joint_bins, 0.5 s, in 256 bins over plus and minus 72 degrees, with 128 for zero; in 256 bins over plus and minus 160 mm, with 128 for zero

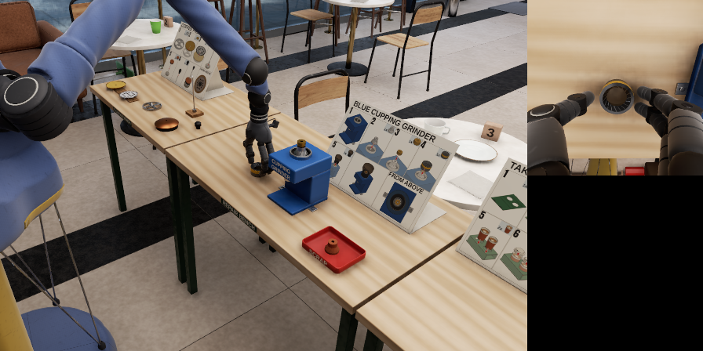R joints 121 2 129 110 43 17 -73, 622 -618 817, 0 0 -100, -57 -82 1, 70, tips 0 -46 176, 15 46 178, -15 46 178. Torso joints 590. Base. Camera -725 -1130 1683, 79 29 -53, 36 -93 2

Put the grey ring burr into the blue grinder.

128 128 128 128 128 128 128 88 128 138 128 128 118 128 128 118 128 128 128 128 128
